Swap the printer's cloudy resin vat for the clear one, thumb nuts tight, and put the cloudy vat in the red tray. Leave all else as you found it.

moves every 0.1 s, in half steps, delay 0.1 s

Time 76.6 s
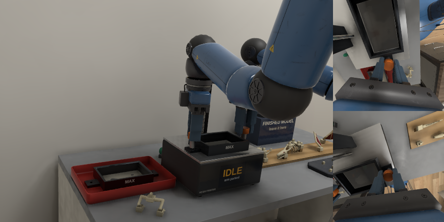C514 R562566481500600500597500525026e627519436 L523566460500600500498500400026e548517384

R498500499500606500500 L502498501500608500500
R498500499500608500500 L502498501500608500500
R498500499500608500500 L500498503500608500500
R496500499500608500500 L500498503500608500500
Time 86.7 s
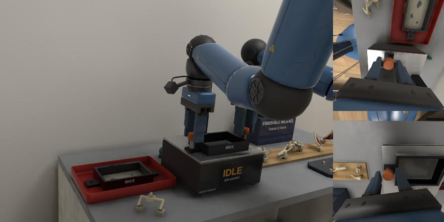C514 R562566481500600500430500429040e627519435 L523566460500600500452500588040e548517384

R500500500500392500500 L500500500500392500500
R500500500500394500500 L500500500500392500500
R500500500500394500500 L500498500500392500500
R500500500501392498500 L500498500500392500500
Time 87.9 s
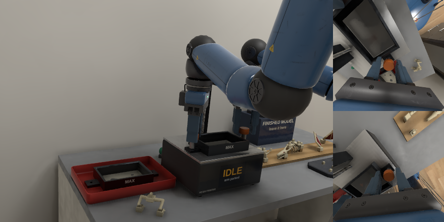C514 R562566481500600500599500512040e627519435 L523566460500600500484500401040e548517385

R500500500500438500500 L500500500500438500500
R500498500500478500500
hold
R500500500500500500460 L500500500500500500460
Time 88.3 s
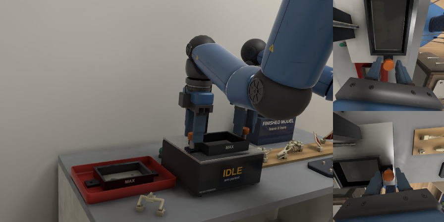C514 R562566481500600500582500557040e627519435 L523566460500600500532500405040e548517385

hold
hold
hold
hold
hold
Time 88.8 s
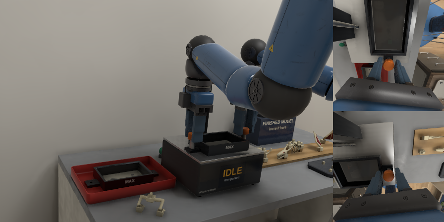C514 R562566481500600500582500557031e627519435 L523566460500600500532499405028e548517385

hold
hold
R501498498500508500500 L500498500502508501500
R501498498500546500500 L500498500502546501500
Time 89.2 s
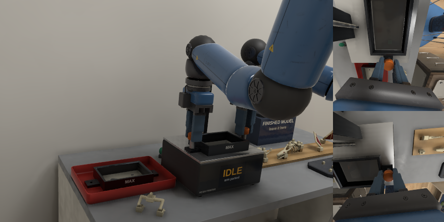C514 R562566481500600500584500555026e627519435 L523566460500600500529499404026e548517385

R501498498500588500500 L500498500502586501500
R501498498500604500500 L500498500502604501500
R498498499500606500500 L500498500500608500500
R498498499500608500500 L502498501500608500500
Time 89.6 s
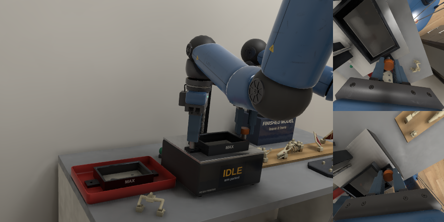C514 R563566481500600500599500485026e627519435 L523566460500600499458499409026e548517384

R498498499500608500500 L502498501501608498500
R498498499500608500500 L502498501501608498500
R498498499500608500500 L502498501500608500500
R496498499500606500500 L503498503500608500500
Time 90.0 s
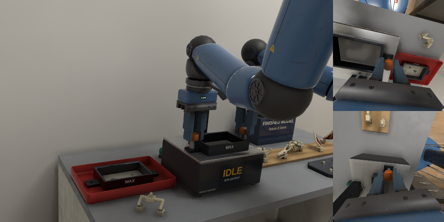C514 R563566481500600500564500423026e627519435 L523566459500600500409499459026e548517384

R496498499500606500500 L503498503501606498500
R496498499500608500500 L503498503500608500500
R496498502502608501500 L503498503500608500500
R496498502502606501500 L503498503500608500500
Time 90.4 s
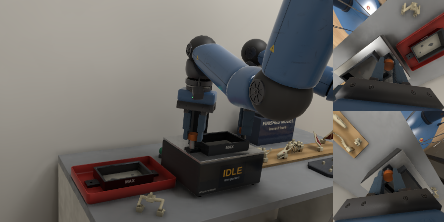C514 R563566481501600500478500403026e627520435 L523566459499600500412499548026e548518384

R496498502502608501500 L503498503498608499500
R496498502502608501500 L504498501498608499500
R497498503502608501500 L504498501500608500500
R497498503502608501500 L504498501500608500500
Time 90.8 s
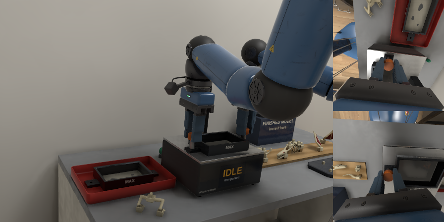C514 R563566481500600499413500450026e627520435 L523566460500600500476500597026e548518384

R497498503503608500500 L504498501498608499500
R497498503501608498500 L506498499498608499500
R499498504501608498500 L506498499500608500500
R499498504503608500500 L506498499500608500500
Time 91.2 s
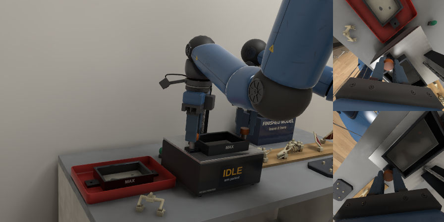C514 R562566481500600499404500530026e627520435 L523566460500600501555500584026e548517384

R499498504503600500514 L506498499499600502514
R499498504501562498500 L504498498499564502500
R500498503501522498500
hold
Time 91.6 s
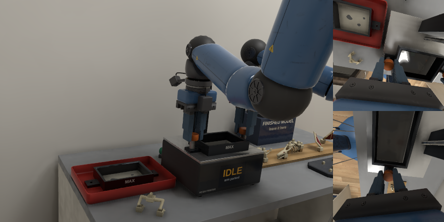C514 R562566481500600500429500571036e627519435 L523566460500600500588500548027e548517384

R502500501 L504498498500500500500
hold
hold
hold
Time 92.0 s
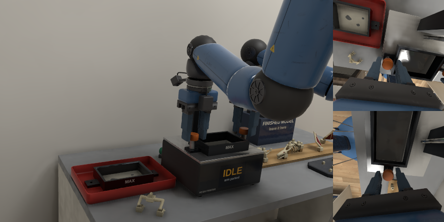C514 R563566481501600500429500571040e627519436 L523566460500600501588500548040e548518384

hold
hold
R500498500500454500500 L500500500498454499500
R500498500499408502500 L500500500500408500500
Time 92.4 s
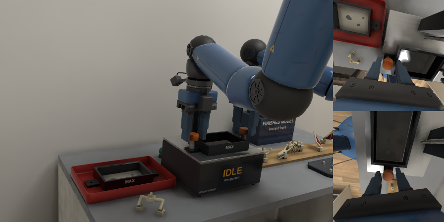C514 R562566481501600500426500567040e627519435 L523566460500600500585500552040e548518384

R500500500499394502500 L500500500500394500500
R500500500500394500500 L501500498500394500500
R500500500500392500500 L500498500500392500500
R500500500500392500500 L500498500500392500500
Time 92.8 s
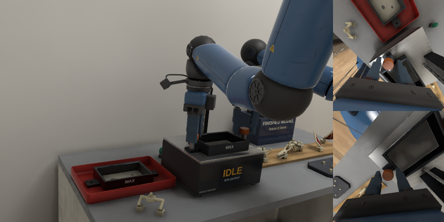C514 R562566481500600500400500493040e627519435 L523566460500600500521500598040e548517384

R500500500500392500500 L500500500500392500500
R501498498500392500500 L500500500500392500500
R501498498500392500500 L500500500500392500500
R500500500500392500500 L500500500500392500500
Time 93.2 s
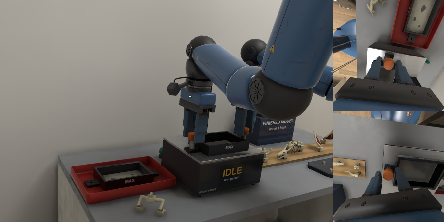C514 R562566481500600500438500422040e627519435 L523566460500600500442500582040e548517384

R500500500500394500500 L500500500500394500500
R500498500500394500500 L500498500500394500500
R500500500500392500500 L501498498500392500500
R500500500500392500500 L501500498500392500500
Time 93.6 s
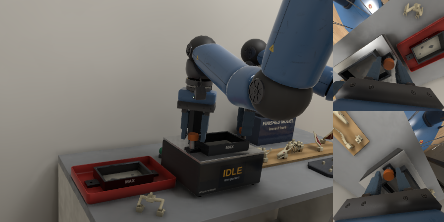C514 R562566481500600500514500401040e627519435 L523566460500600500401500514040e548517384

R500498500500392500500 L500500500500392500500
R500498500500392500500 L500500500500392500500
R500500500500392500500 L500498500500392500500
R500500500500392500500 L500500500500392500500
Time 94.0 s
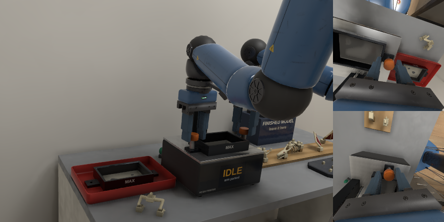C514 R562566481500600500588500452040e627519436 L523566460500600500430500429040e548517385

R500500500502392501500 L500500500500392500500
R500500500502392501500 L500500500500392500500
R501498498500394500500 L500498500500392500500
R501498498500400500500 L500498500500400500500
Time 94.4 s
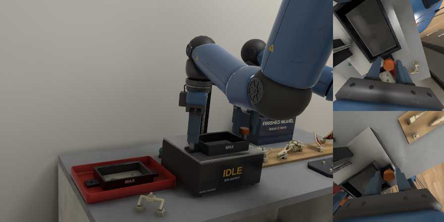C514 R562566481500600500598500522040e627519435 L523567460500600499494499400040e548517385

R500500500500438500500 L500498500502438501500
R500500500500478500500
L501500498500498500500
R500500500500500500460 L501500498500500500460
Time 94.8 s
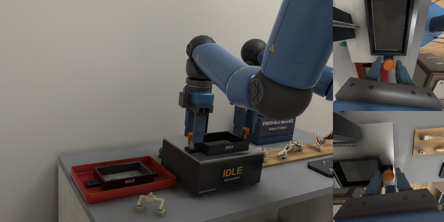C514 R562566481500600500582500557040e627519435 L523566460500600500532500405040e548517384

hold
L500500500
hold
hold
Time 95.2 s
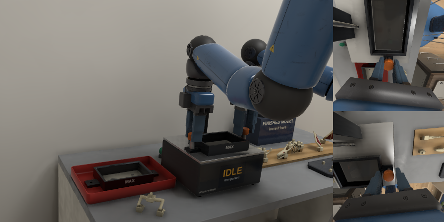C514 R562566481500600500582500557036e627519435 L523566460500600500532500405026e548517384

hold
R500498500500508500500 L500500500498508499500
R500498500500546500500 L500500500498546499500
R500500500500586500500 L500500500500586500500
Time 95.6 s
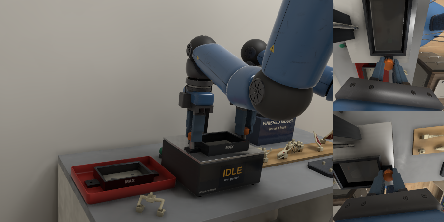C514 R562566481500600500586500551026e627519435 L523566460500600500525500403026e548517384

R500500500500604500500 L500500500500604500500
R498500499500608500500 L500500500498608499500
R498500499500608500500 L499500502498608499500
R498498499500608500500 L500500503500608500500
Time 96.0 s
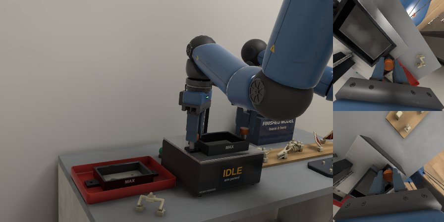C514 R563566481500600500597500475026e627519435 L523566460500600500449500414026e548517384

R498500499500608500500 L500500503500608500500
R497500500500608500500 L500500503500608500500
R497500500500606500500 L500500503500608500500
R497500500500608500500 L502500504500608500500
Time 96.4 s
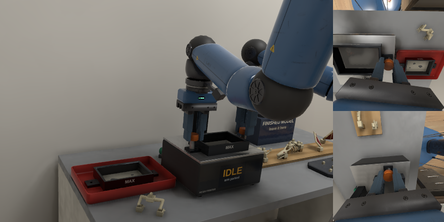C514 R563566481500600500548500412026e627519435 L523566459500600500402500478026e548517384

R497500500500608500500 L502500504500608500500
R496498502500606500500 L503500503500608500500
R496500502500606500500 L503500503500608500500
R496500502502608501500 L503500503500608500500
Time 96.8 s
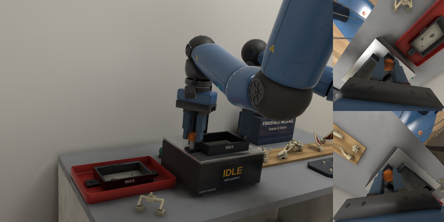C514 R563566481500600500459500409026e627520435 L523566459500600500424500565026e548517384

R496498502502608501500 L505500504500608500500
R496498505502608501500 L506500502500608500500
R496498505502608501500 L506500502500608500500
R496498505502608501500 L504500501500608500500
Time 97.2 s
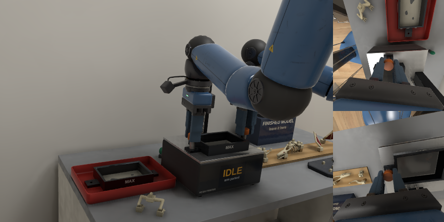C514 R563566481500600500409500459026e627520435 L523566460500600500485500599026e548517384

R496500505502608501500 L504500501500608500500
R499500504502608501500 L506500499500608500500
R499498504500608500500 L506500499500608500500
R499498504500600500514 L506500499500602500514
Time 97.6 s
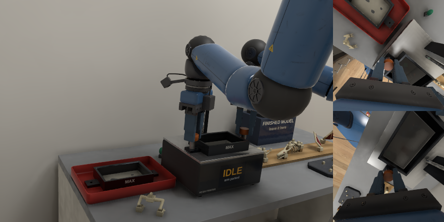C514 R562566481500600500408500539026e627520435 L523566460500600500563500578026e548517385

R499498504500562500500 L504500498500564500500
R502498504500522500500 L504500498500522500500
hold
R502498504501500498500 L503500500500500500500
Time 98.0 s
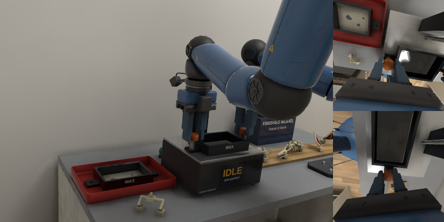C514 R562566481500600500429500571030e627520435 L523567460500600500588500548038e548517385

hold
R498500499500500500500
R498500499
hold
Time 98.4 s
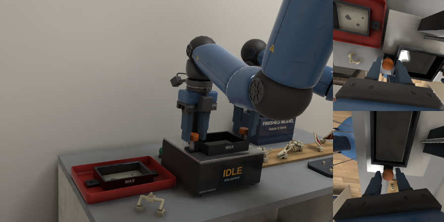C514 R562566481500600500429500571040e627519435 L523567460500600500588500548040e548517385

hold
hold
R500500500500456500500 L500498500500456500500
R500500500500410500500 L500500500500410500500
R500500500500396500500 L500500500500396500500
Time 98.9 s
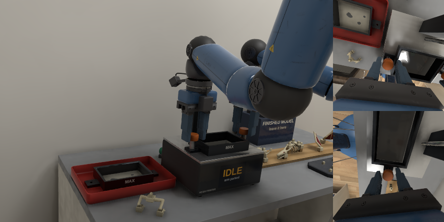C514 R562566481500600500420500561040e627519435 L523567460500600500580500560040e548517384

R500500500500396500500 L501500498500396500500
R500500500500394500500 L501498498500396500500
R501498498500396500500 L500498500500396500500
R501498498500396500500 L500500500500394500500
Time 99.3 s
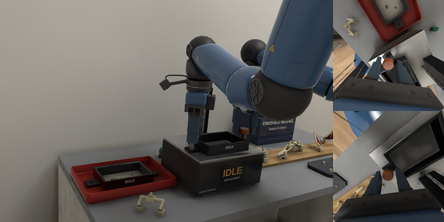C514 R562567481500600500401500485040e627519435 L523567460500600500514500599040e548517384

R500500500500394500500 L500500500500394500500
R500500500500394500500 L501500498500396500500
R500500500500396500500 L500500500500396500500
R500500500500396500500 L500500500500394500500
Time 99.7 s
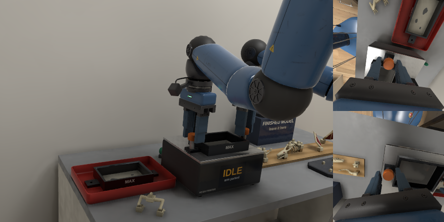C514 R562566481500600500450500413040e627519435 L523567460500600500431500572040e548517384

R500500500500396500500 L500498500500394500500
R500498500500396500500 L500498500500396500500
R500498500500394500500 L500500500500396500500
R500500500502394501500 L501500498500396500500
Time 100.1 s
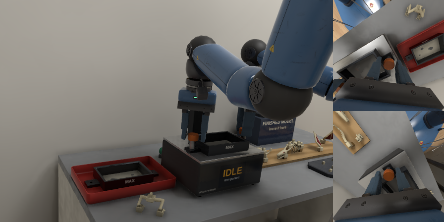C514 R562566481500600500528500404040e627519436 L523566460500600500400500500040e548517384

R500500500502396501500 L501500498500396500500
R501500498500396500500 L500500500500396500500
R501498498501396498500 L500500500500394500500
R500500500500396500500 L500498500500394500500
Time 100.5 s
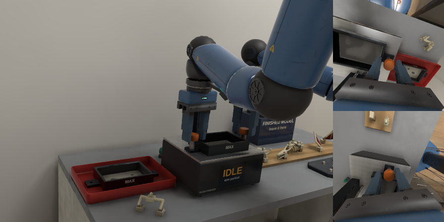C514 R562567481500600500588500453040e627519435 L523567460500600500430500428040e548517384

R500500500500396500500 L500498500500396500500
R500500500500394500500 L500498500500396500500
R500500500500402500500 L500500500500402500500
R500498500500440500500 L500500500500440500500
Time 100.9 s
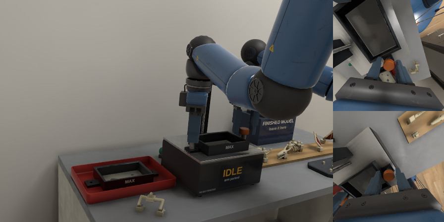C514 R562567481500600500598500521040e627519435 L523566460500600499493499400040e548517385

R500498500502480501500 L500500500500480500500
hold
R501500498500500500460 L500498500500500500460
hold
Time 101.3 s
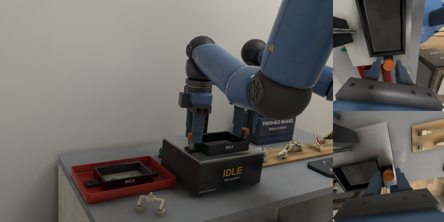C514 R562566481500600500588500547040e627520435 L523567460500600499520499402040e548517385

R500500500
hold
L500500500
hold
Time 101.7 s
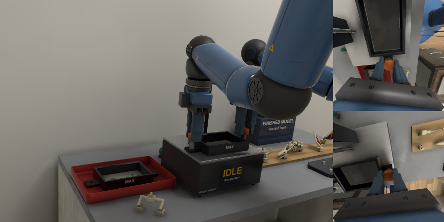C514 R562566481500600500588500547026e627519435 L523566460500600499520499402027e548517385

R500500500500508500500 L500500500503508500500
R500500500500546500500 L500500500501546498500
R500500500500586500500 L500500500500586500500
R500500500500602500500 L500500500500602500500
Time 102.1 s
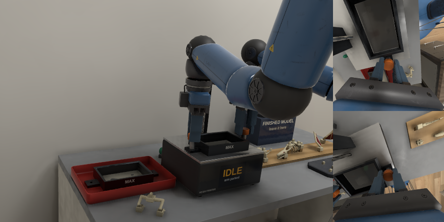C514 R563566481500600500597500524026e627520435 L523566460500600499496499400027e548517385

R500500500500604500500 L500500500501604498500
R500500500499606502500 L502500501501606498500
R499500502499606502500 L502500501501606498500
R497500500500606500500 L502500501501606498500
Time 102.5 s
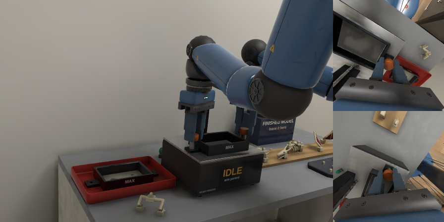C514 R563567481500600500579500439026e627520435 L523566459500600500419499441026e548517384

R497500500499606502500 L502500501501606498500
R497500500499606502500 L503500503501608498500
R497500500500606500500 L503500503500608497500
R497500500499606502500 L503500503500606497500
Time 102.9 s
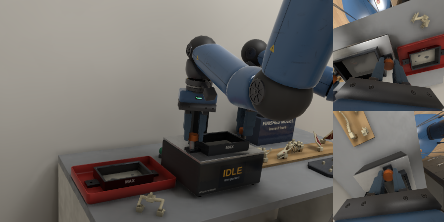C514 R563567481500600500520500402026e627519435 L523566459499600500400499508027e548518384

R497500500499606502500 L503500503500606497500
R499500502500606500500 L503500503498608499500
R497500503500606500500 L503500503498608499500
R497500503502608501500 L504500501498606499500
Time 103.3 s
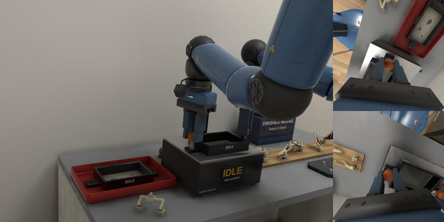C514 R563567481500600500443500418026e627520435 L523566460499600500437500578027e548517384

R499500502502608501500 L504500501500606497500
R500500500499608502500 L503500500500608500500
R500500500499610502500 L500500500500610500500
R500500500500610500500 L500500500500610500500
